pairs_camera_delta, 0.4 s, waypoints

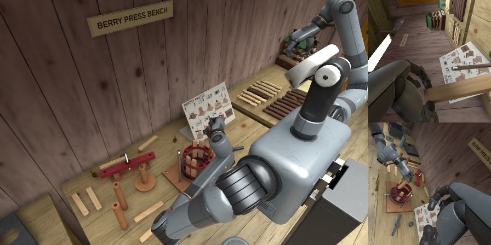R 489 -289 953, 1 75 66, -100 4 -3, 16, tips 17 24 107, 26 69 109, 6 44 75, -13 41 67. L 118 20 1050, -53 -6 85, -66 66 -36, 10, tips 17 -27 108, 25 -63 109, 6 -45 63, -14 -43 56. Base. Camera 1057, -1 -75 -66

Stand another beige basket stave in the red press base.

R: position x=+0 y=+0 z=+0 rotation rx=+0.1 ry=+0.0 rz=+0.0 grip=+1 thumb thumb_x=+0 thumb_y=+0 thumb_z=+0 index index_x=+0 index_y=+0 index_z=+0 middle middle_x=+0 middle_y=+0 middle_z=+0 ring ring_x=+0 ring_y=+0 ring_z=-1 | L: position x=-2 y=+51 z=-14 rotation rx=+8.6 ry=-6.6 rz=+5.4 grip=-10 thumb thumb_x=+2 thumb_y=-15 thumb_z=-6 index index_x=-1 index_y=+15 index_z=-9 middle middle_x=+0 middle_y=+0 middle_z=+0 ring ring_x=+0 ring_y=+0 ring_z=+0 | base forward=+0 left=+0 turn_left=+0.0
